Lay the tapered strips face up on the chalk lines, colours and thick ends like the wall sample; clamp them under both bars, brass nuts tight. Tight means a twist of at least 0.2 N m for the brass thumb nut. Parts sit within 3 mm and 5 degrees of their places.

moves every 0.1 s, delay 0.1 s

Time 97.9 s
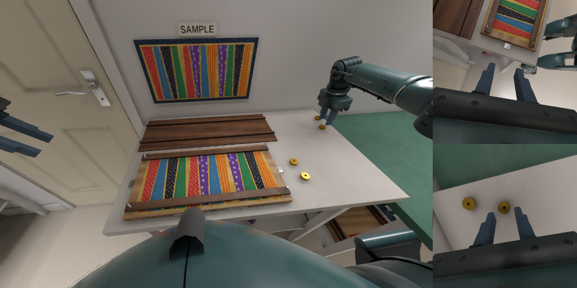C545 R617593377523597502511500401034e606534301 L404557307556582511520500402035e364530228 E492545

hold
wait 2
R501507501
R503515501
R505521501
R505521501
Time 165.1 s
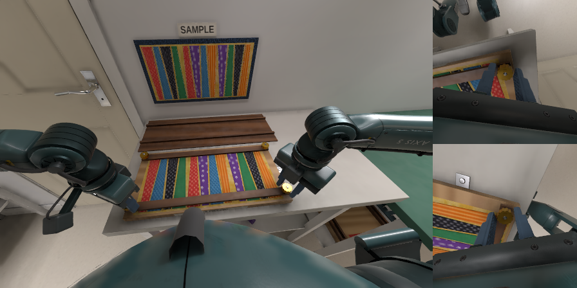C545 R548595299500600500568500426032e622535282 L442594289500600501403499523033e374522262 E492545

R499500500500440500500 L500499500500440500500
R500500500500440500500 L500500500500440500500e499498499
R500500500500441500500 L500500500500441500500
R500500500500442500500e500497500 L500500500500442500500e501497500
R500500500500451500500 L500500500500451500500
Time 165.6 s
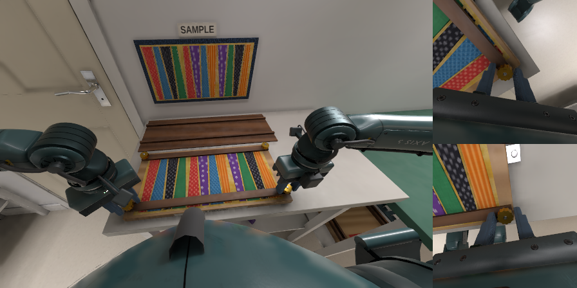C545 R548595299500600500596500529032e622535282 L442594289500600501437501422033e374521262 E492545

R500500500500463500500 L500500500500463500500
R500500499500479500500 L500500500500479500500
R500500500500492500500 L500500500500492500500
hold
hold
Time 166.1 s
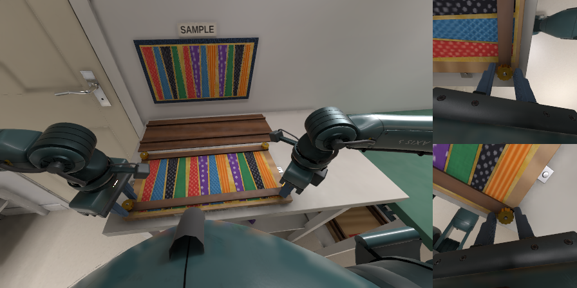C545 R548595299500600501564500577032e622535282 L442594289500600501490501400033e374521262 E492545

R500500500500513500480 L500500500499513500480
R500500500500527500500 L500500500500527500500e500499500
R500500500500541500500 L500501500500542500500
R500500499500552500500 L500501500500553500500
R500500499499558500500e500498500 L500501500500559500500e501500501
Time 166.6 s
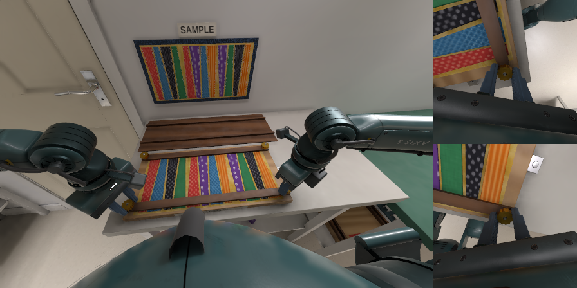C545 R548595299500600501587500549025e622535282 L442594289500600500454500411026e374521262 E492545

R499500499500559500500 L500501500501559500500
R499500499500559500500 L500500500500560500500
R499500499500556500500 L500500500500557500500e498502499
R499500499500542501500 L500500500500542499500
R499500499500529501500 L500500501500529499500
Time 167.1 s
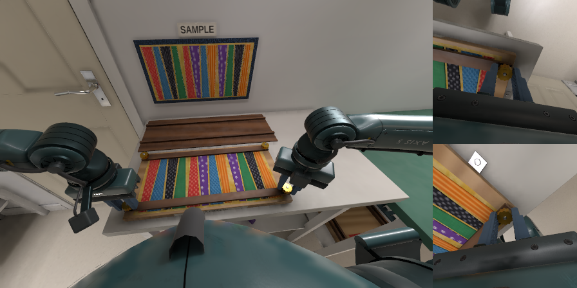C545 R548595299500600501580500440025e622535282 L442594289499600501400499507026e374522262 E492545

R499500500500521500500 L501500500500521500500e499497500
R499500500500519501500 L501500500501520500500
R499500500500519501500 L501500500500520499500
R499500500500522500500 L501500500500522499500
R499500500500535500500e499496501 L501500500500536500500
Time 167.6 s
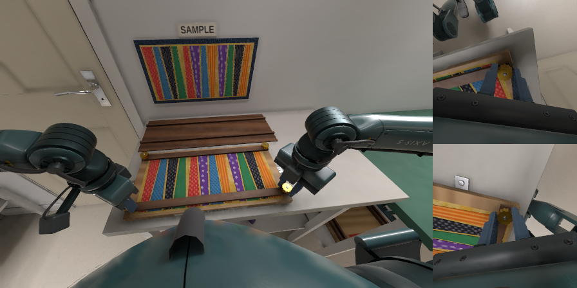C545 R548595299500600500553500415025e622535281 L442594289499600501410499543026e374522262 E492545

R499500500500547501500 L501500500500548500500e499499500
R499500500500541501500 L501500500500542499500
R499500500500528500500 L501500500500528499500
R499500500500521500500 L501500500500521499500
R499500500500519501500 L501500500500520500500
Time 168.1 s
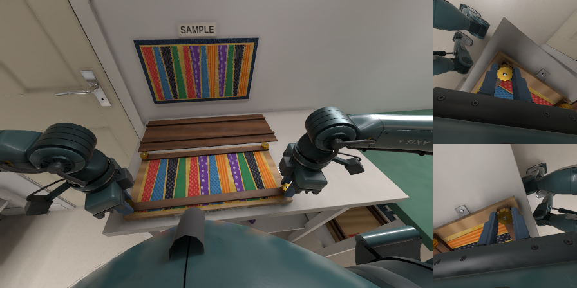C545 R548595299500600500490500401025e622534282 L442594289499600501456499590026e374522262 E492545

R499500500500519500500 L501500500500519500500
R499500500500522500500 L501500500500522499500e500499499
R499500501500536501500 L501500500500536499500
R499500501500550500500 L501500500500551500500
R499500501500557500500 L501500499500558500500e500500500
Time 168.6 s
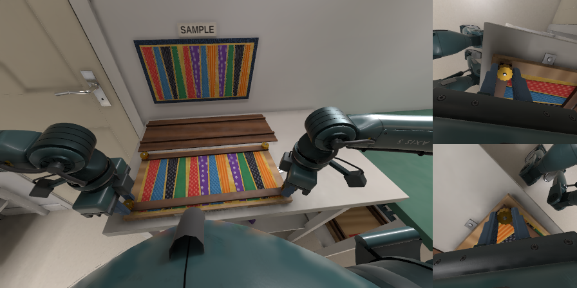C545 R548595299500600500446500416025e622535282 L442594289500600501501499600026e374522262 E492545

R499500501501559500500 L501500499500559500500
R500500501501559500500 L501500499500559500500
R500500501500559500500e500498499 L501500499500560500500e500500500
R500500501500558500500 L501501499500560500500
R500500501501559500500 L501501499499560500500
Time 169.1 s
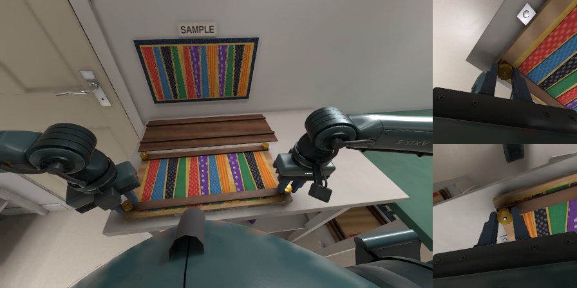C545 R548595299500600500400500509025e622535281 L442594289500600501590500544025e374523262 E492545

R500500501500559500500 L501501499499559500500e500500501
R500500500500556500500 L501501499500557499500
R500500500500546499500 L501501499500547499500
R500500500500532499510 L501501499499533500510
R501500500500506500508 L501501499499506500508
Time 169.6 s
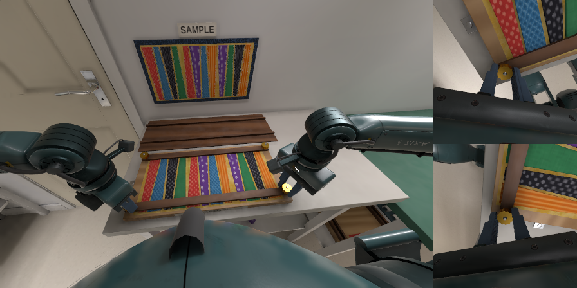C545 R548595299500600500455500589025e622536282 L442594289500600501584500445025e373524262 E492545

R501500500500480500500e500497500 L501500500500481500500e500497500
R500500500500460500500 L500500500500460500500
R500500500500447500500 L500500500500447500500
R500500500500442500500 L500500501500442500500e500499500
R500500500500440500500 L500500500500441500500
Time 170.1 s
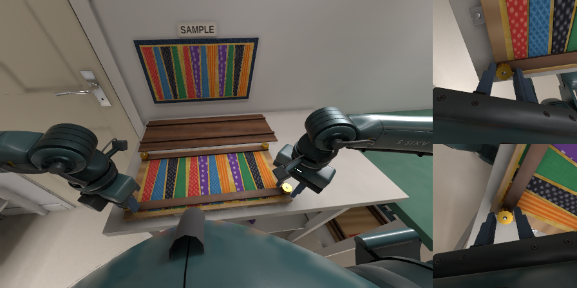C545 R548595299500600500423500564033e622535281 L442594289500600501598500483033e374524262 E492545

R500500500500440500500e500498501 L499500500500441500500e500497499
R500500501500440500500 L499500500500441500500
R500500501500441501500 L500500500500441500500
R500500500500441500500 L500500500500441500500e499498499
R500500500500441500500e501499500 L500500500500441500500
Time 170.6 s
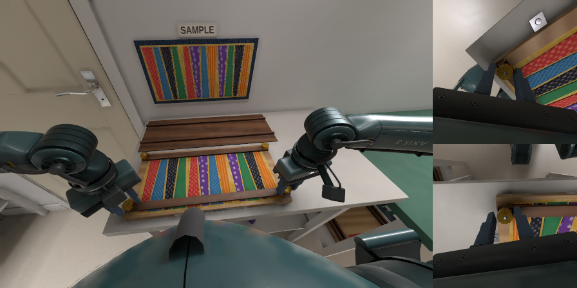C545 R548595299500600500409500459033e622536281 L442595289500600501560500580033e374523262 E492545

R499500500500441500500 L500500500500441500500
R499500500500440501500 L500500500500441500500
R500500500500441501500e500498499 L500500500500442500500e499499499
R500500500500441500500 L500500500500442500500
R500500500500441500500 L501500500500441500500e501498501
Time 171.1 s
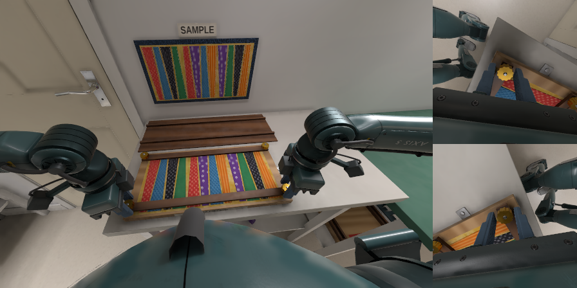C545 R548595299499600500497500400033e622535282 L442594289500600501455499589033e374522262 E492545

R500500499500441500500 L501500500500441500500
R500500499500440500500 L500500500500441500500e501498500
R500500500500440500500 L500500500500441500500
R500500500500440500500e500497500 L500500501500440500500
R500500500500440500500 L501500500499441500500
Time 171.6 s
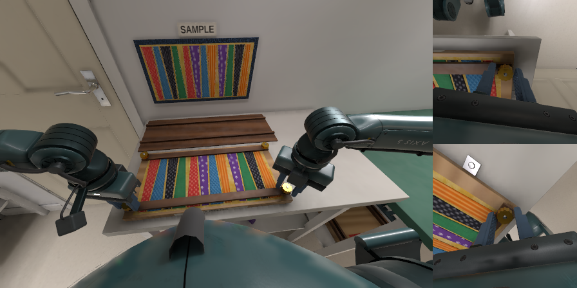C545 R548595299500600500593500463033e622535282 L442594289500600501401500489033e374522263 E492545

R500500500500440500500 L501500500499441500500e501497501
R501500500500441500500 L500500500500441500500
R501500500500442500500 L500500500500443500500
R500500499500452500500 L500501500499453500500e501498501
R500500500500469500480 L500500500499469500480
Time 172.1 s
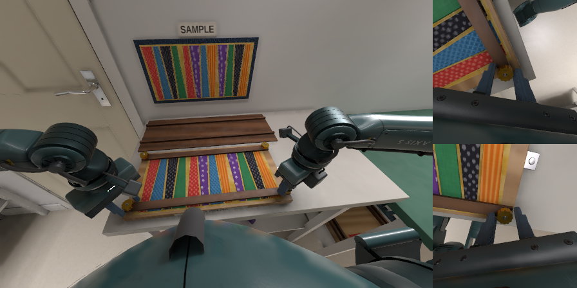C545 R548595299500600500581500559033e622535282 L442594289501600500455501411033e374521262 E492545

R500501500500494500500 L500500500500494500500
R500500500500519500500 L500500500500520500500
R499500500500540500500e499497501 L500500500501541500500
R499500500500554500500 L500500501501553500500
R499500500500559500500 L500500501501558500500e500500500
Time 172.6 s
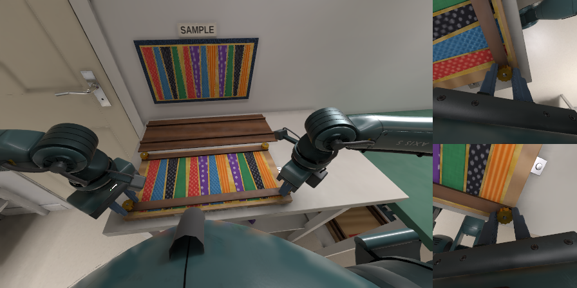C545 R548595299500600500583500555025e622535282 L442595289500600500450500413026e374521263 E492545

R499500500500560500500 L500500501501559500500
R499500500500561500500 L500500502501560500500
R499500501500561500500e500498500 L500500502501561499500e500499499
R500500501500560500500 L501500502501560499500
R500500501500560500500 L501500502501560499500
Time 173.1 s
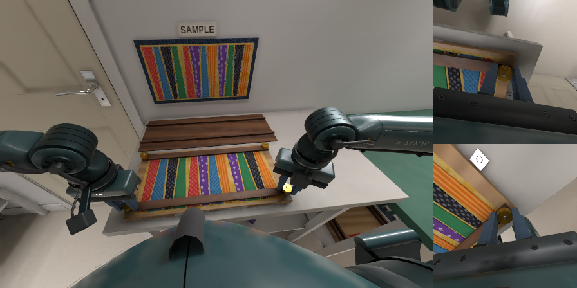C545 R548595299500600500586500450025e622535282 L442594289500600500400500506026e374522262 E492545

R500500501500560500500 L501500502501560499500
R500500501500559500500e500498500 L502500501501559500500e500501501
R500500500500559500500 L501500500500560500500
R500500500500560500500 L501500500500561500500e500499500
R500500500500560500500 L501500500500560499500
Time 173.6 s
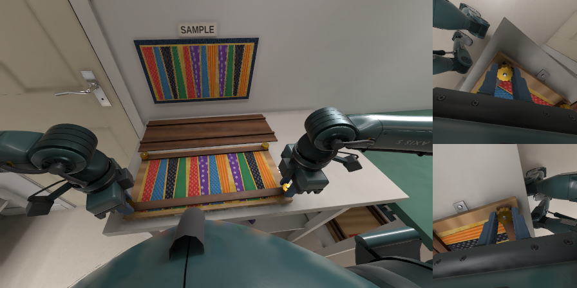C545 R548595299500600500493500400025e622535282 L442594289499600501462499592025e374523262 E492545

R500500500500557500500 L502500500500557499500e500499500
R500500500500543500500 L502500500500543499500
R500500500500529500500 L502500500500529500500
R500500500500521500500 L502500499500522500500
R500500500500520500500 L502500499500520499500
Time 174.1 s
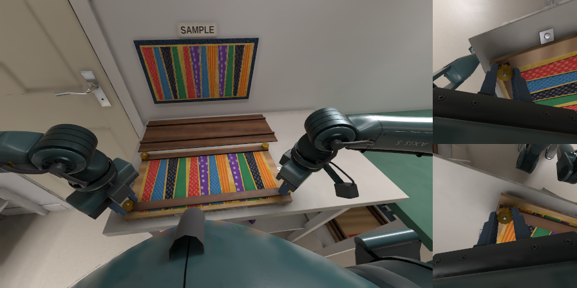C545 R548595299500600500416500446025e622536281 L442595289499600501550500587025e374523262 E492545

R500500500500520500500 L501500499500520499500
R500500500500522500500 L501500499500523499500
R500500500500535500500e500497500 L502500499500536499500e501499500
R500500500500551500500 L502500499500550499500
R500500499500558500500 L502500499500558499500
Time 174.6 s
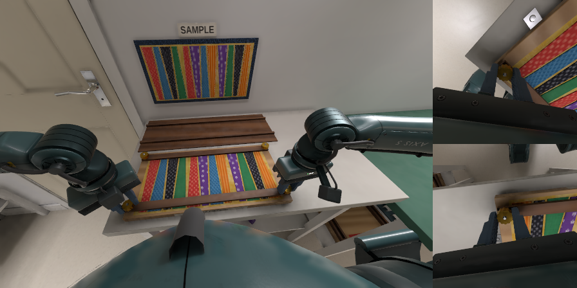C545 R548595299500600501401500486025e622535281 L442595289500600501582500557025e374523262 E492545

R500500499500559500500 L501500499500560500500e500500500
R500500499500559500500 L501500498500559500500
R500500499500557500500e498499501 L501500498500557500500
R500500499500547500500 L501500498500548500500
R500500499500534500500 L501500498500534500500
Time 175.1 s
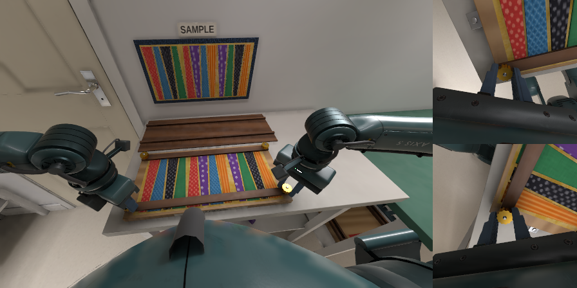C545 R548595299500600501442499581025e622535281 L442595289500600501589501454025e374524262 E492545

R500500499500519500500 L501500498499519500500
hold
hold
hold
R499500500500487500510 L501500499500487500510e500496500
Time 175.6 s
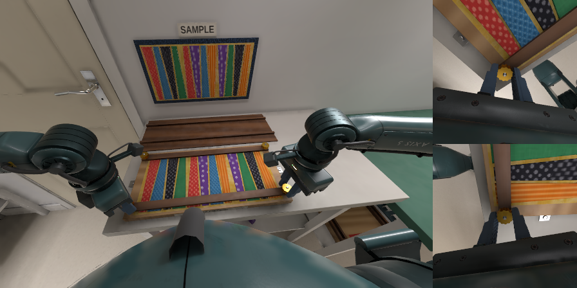C545 R548595299500600501471499596025e622536281 L442595289500600501569501428025e374524262 E492545

R500500500500473500507 L501500499500473500508
R500500500500458500500e500499500 L500500499499458500500
R500500500500446500500 L499500500499446499500
R500500500500441500500 L500500500500441500500
R500500500500441500500e500498501 L500500500500440500500e502497500
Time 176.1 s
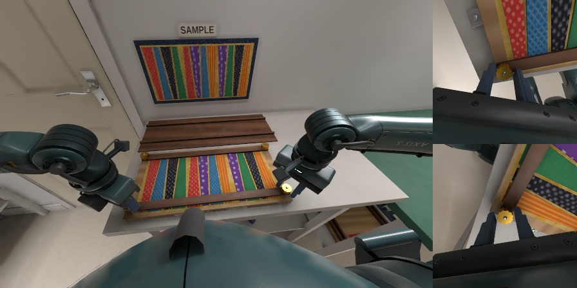C545 R548595299500600501416499554032e622536281 L442595289501600501599499489033e374524262 E492545

R500500500500440500500 L500500500500440500500
R500500501500440500500 L500499500500441500500
R500500500500441500500 L500500500500441500500e501499501
R500500500500441500500 L500500500500440500500
R500500500500441500500e500498500 L500500500500441500500
